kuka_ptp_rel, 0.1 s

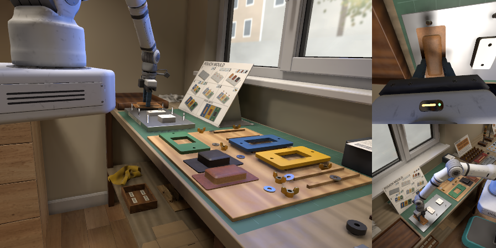R joints -37 64 76 11 36 44, 572 416 56, -1 13 -99, -26 -96 -12, 40. Torso joints 610. Base. Camera -95 -633 270, 64 73 -24, 76 -65 5

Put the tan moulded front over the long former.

PTP_REL {A1 -0.01, A2 0.14, A3 -0.02, A4 0.32, A5 -0.15, A6 -0.30}
GRIP(0.4)
